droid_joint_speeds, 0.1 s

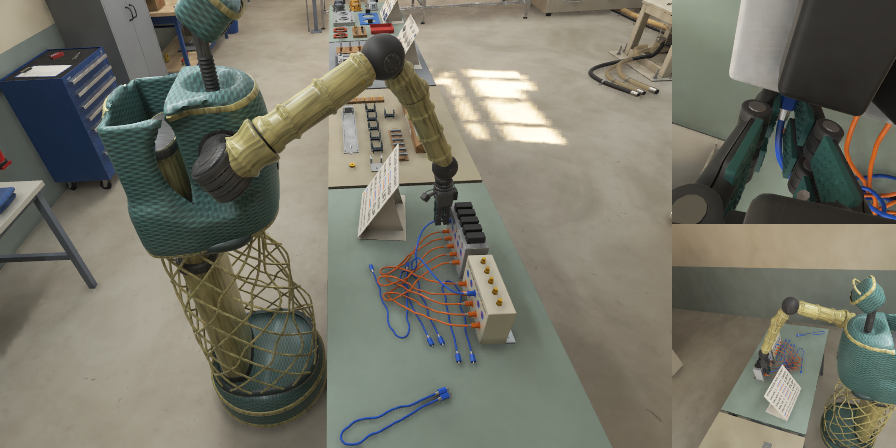R joints 120 -14 9 93 -5 -24 26, 774 -18 113, 6 -1 -100, -9 -100 0, 13. Torso joints 834. Base. Camera 307 -1196 1141, 4 76 -65, 99 -10 -5

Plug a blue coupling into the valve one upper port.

[-0.01, 0.00, 0.00, -0.01, 0.00, -0.01, 0.00, 0.97, 0.000, 0.000, 0.000, 0.00]
